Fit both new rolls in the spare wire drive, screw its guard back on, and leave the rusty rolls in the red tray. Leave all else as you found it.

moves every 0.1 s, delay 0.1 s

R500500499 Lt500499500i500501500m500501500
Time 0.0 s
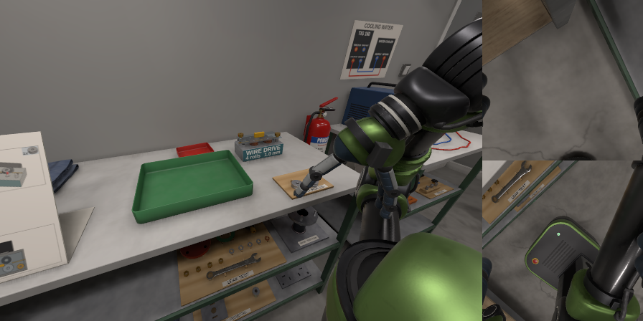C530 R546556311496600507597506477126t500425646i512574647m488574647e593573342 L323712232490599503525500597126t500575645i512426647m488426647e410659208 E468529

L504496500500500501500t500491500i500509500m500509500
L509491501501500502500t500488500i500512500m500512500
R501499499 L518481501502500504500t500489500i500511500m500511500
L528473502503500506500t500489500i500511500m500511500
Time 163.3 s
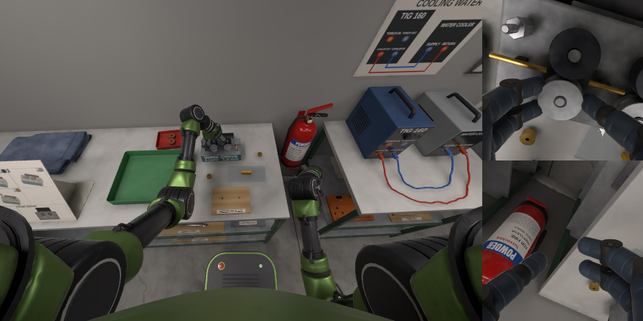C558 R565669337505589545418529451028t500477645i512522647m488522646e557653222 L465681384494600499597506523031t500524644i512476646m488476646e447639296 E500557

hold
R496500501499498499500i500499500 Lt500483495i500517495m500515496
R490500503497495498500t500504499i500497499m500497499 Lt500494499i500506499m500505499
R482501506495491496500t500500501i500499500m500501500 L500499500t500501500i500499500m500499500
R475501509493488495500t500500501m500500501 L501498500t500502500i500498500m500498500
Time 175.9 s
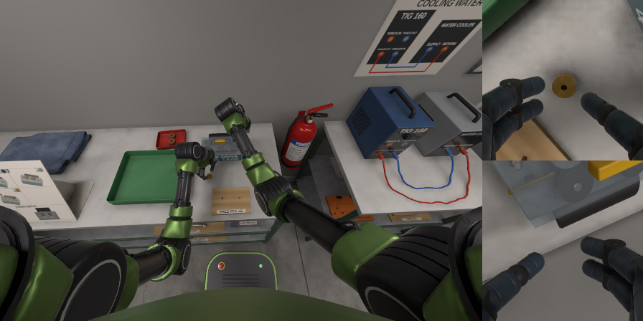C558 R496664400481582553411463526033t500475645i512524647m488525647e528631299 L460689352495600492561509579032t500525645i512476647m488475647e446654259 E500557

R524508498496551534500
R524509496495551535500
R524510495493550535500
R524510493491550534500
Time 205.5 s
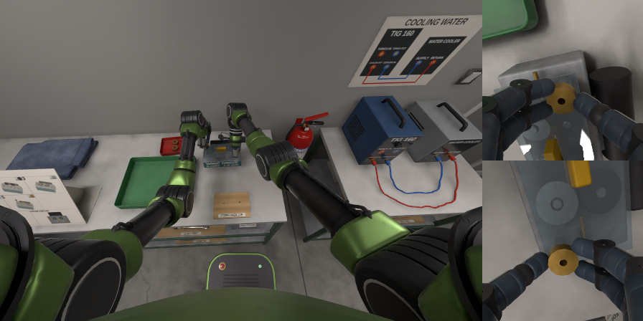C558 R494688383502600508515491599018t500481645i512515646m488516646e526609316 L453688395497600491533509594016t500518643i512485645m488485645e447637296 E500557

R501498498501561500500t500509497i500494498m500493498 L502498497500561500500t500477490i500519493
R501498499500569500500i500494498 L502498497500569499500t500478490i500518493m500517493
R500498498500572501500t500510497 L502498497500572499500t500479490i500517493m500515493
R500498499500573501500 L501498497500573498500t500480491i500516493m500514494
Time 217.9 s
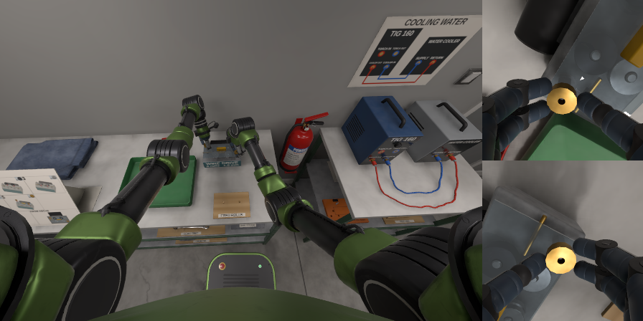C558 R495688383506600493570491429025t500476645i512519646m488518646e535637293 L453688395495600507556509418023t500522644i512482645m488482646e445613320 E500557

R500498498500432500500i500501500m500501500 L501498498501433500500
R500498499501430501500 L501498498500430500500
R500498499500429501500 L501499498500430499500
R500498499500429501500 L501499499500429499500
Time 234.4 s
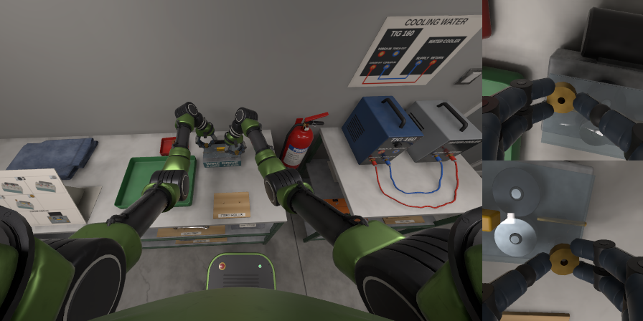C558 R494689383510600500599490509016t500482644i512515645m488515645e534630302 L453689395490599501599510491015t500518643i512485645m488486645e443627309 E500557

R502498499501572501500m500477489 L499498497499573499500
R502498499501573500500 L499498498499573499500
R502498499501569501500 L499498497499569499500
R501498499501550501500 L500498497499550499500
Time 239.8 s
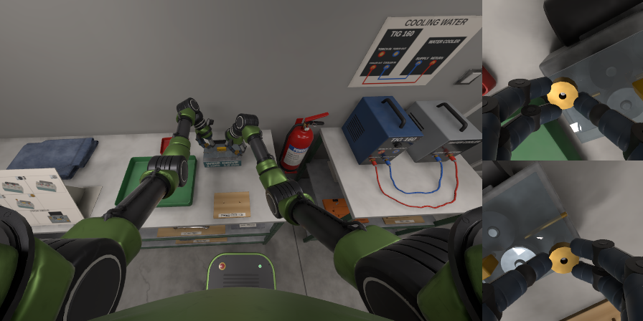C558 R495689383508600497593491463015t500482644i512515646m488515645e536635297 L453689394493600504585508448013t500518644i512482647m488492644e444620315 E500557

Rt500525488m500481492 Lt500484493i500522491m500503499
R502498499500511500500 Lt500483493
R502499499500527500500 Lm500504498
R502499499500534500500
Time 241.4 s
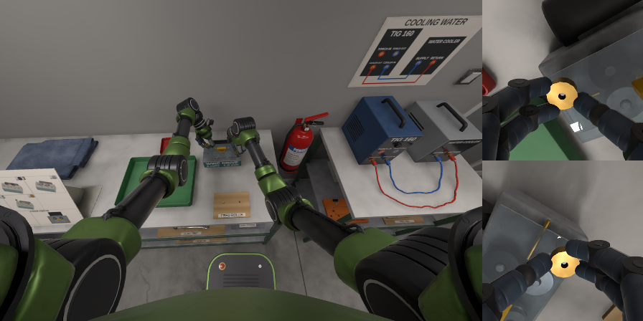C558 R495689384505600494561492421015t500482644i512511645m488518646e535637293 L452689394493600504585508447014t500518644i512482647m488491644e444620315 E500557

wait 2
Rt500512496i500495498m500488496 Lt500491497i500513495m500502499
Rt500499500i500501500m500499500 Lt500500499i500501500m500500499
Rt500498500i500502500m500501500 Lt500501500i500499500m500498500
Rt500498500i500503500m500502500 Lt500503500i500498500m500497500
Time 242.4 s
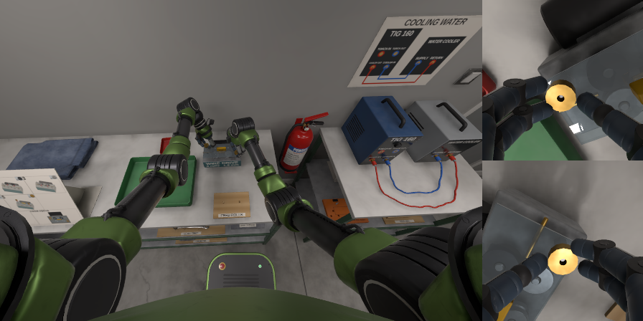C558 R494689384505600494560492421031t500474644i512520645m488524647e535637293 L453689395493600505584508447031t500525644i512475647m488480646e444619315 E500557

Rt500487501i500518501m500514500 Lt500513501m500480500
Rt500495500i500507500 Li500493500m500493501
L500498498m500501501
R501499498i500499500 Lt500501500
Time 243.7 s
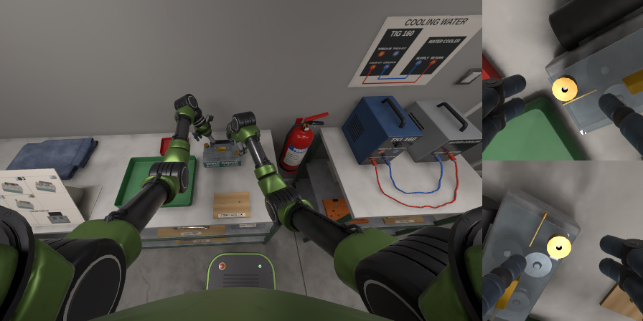C558 R496677382504600497560495421066t500458645i512541646m488541647e536638291 L453681395493599516584514448066t500542645i512459647m488459646e444627308 E500557

R526459486518497506500 L494472492523495498500
R529466484520497506500 L490468489521491497500
R530472484521497506500 L485466486518487495500
R530477484521497507500 L480467485515484493500
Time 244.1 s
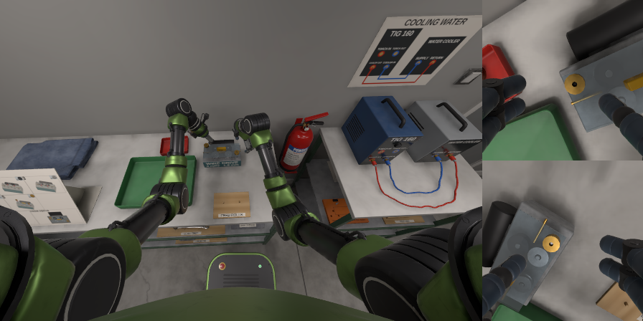C558 R504665379497598518563516424066t500458645i512541646m488541647e542646280 L450671393494592538589522459066t500542645i512459647m488459646e442639295 E500557

R530480484521498507500 L476471484513481491500
R529482484520498506500 L475474484511480490500
R527483486518498505500 L475477484509480489500
R522485488515499504500 L476478484507481488500
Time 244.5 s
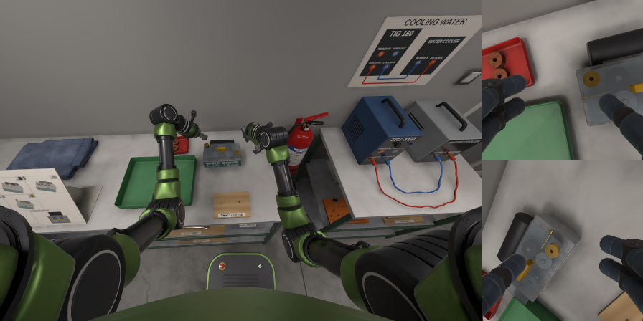C558 R513658375489591540563537432066t500458645i512541646m488541647e549652265 L442662388494587549597516482066t500542645i512459647m488459646e439644285 E500557

R517487491512499503500 L477480485506482488500
R511491494508500502500 L480482487504485490500
L485485490502488492500
R503498498502500501500 L490489493501492495500
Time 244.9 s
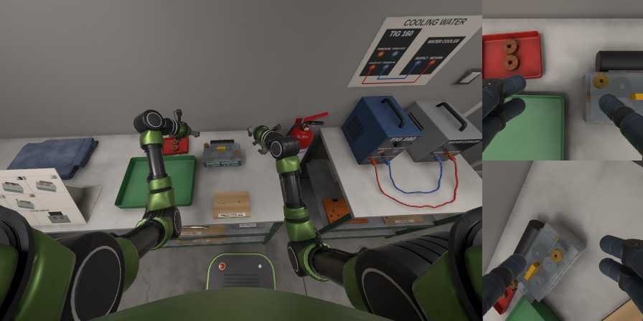C558 R518655373486586549562546437066t500458645i512541646m488541647e552654259 L435656384495585552600505501066t500542645i512459647m488459646e436647280 E500557

hold
hold
hold
hold
hold
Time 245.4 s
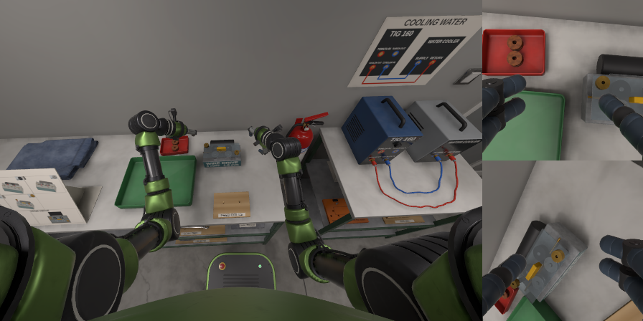C558 R518655373486585550562547437066t500458645i512541646m488541647e552654258 L434655384495585552600502505066t500542645i512459647m488459646e436647279 E500557

R500500499
R499501500
hold
hold
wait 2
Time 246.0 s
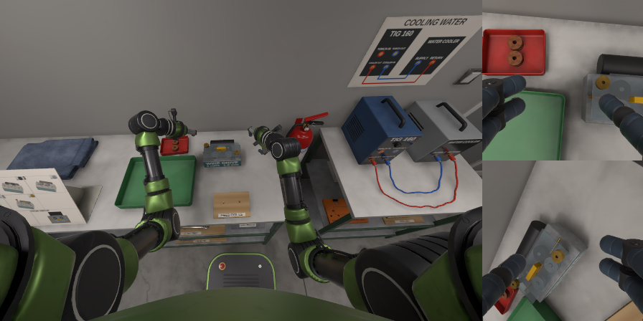C558 R518655373486585550562547437066t500458645i512541646m488541647e552654258 L434655384495585552600502505066t500542645i512459647m488459646e436647279 E500557

hold
hold
hold
hold
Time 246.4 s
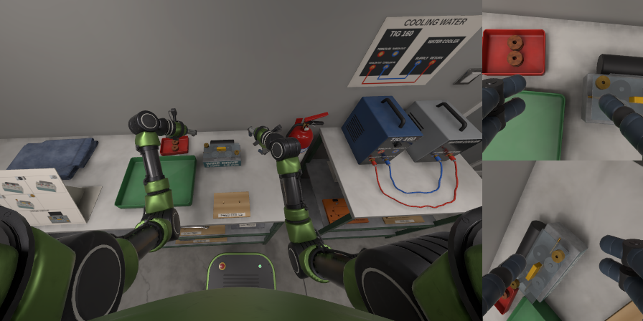C558 R518655373486585550562547437066t500458645i512541646m488541647e552654258 L434655384495585552600502505066t500542645i512459647m488459646e436647279 E500557

hold
hold
hold
hold
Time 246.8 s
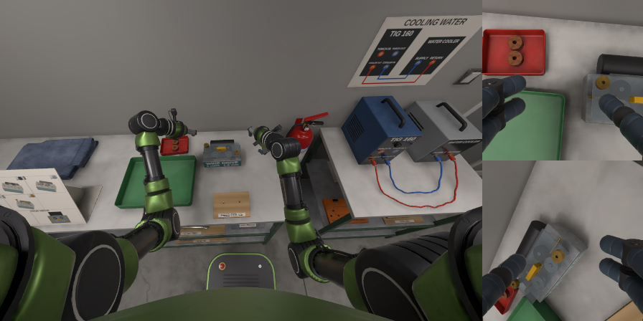C558 R518655373486585550562547437066t500458645i512541646m488541647e552654258 L434655384495585552600502505066t500542645i512459647m488459646e436647279 E500557

done
